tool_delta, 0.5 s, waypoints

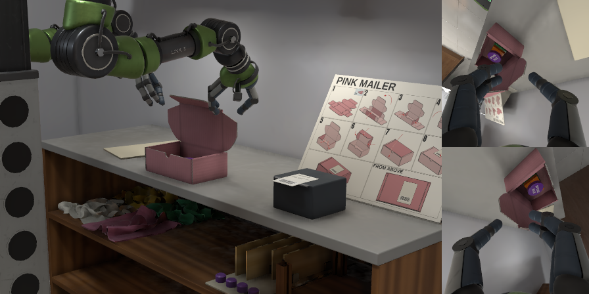R 19 284 1750, -20 78 59, -98 -15 -14, 44, tips 0 -31 145, 12 31 146, -12 30 146. L -180 296 1975, 40 87 -30, 28 19 94, 44, tips 0 31 145, 12 -30 147, -12 -30 147. Base. Camera 476, 0 21 98, 100 0 0

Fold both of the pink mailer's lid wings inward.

R498481498499519480499t500500500m500500500 L483508494494500520499t500500500i500500500m500500500 B500500500
